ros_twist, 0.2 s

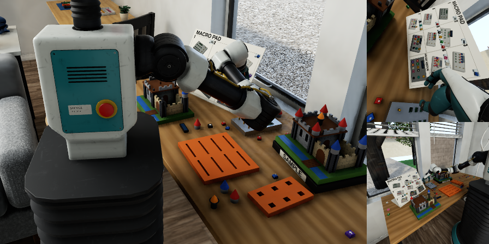R 448 -533 120, -11 -26 -96, 99 -13 -8, 37, tips 15 21 124, 24 73 126, 7 73 125, -10 40 66, -22 39 60. Base. Camera -811 -142 728, 86 -11 -50, -13 -99 0

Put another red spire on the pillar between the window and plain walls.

twist: {linear: {x: -0.069, y: -0.201, z: -0.002}, angular: {x: -0.27, y: 0.50, z: 0.14}}
gripper: {position: 0.037}
thumb: {thumb_x: 0.000, thumb_y: 0.000, thumb_z: 0.000}
index: {index_x: 0.000, index_y: 0.000, index_z: 0.000}
middle: {middle_x: 0.000, middle_y: 0.000, middle_z: 0.000}
ring: {ring_x: 0.000, ring_y: 0.000, ring_z: 0.000}
little: {little_x: 0.000, little_y: 0.000, little_z: 0.000}
cmd_vel: {linear: {x: 0.000, y: 0.000}, angular: {z: 0.00}}
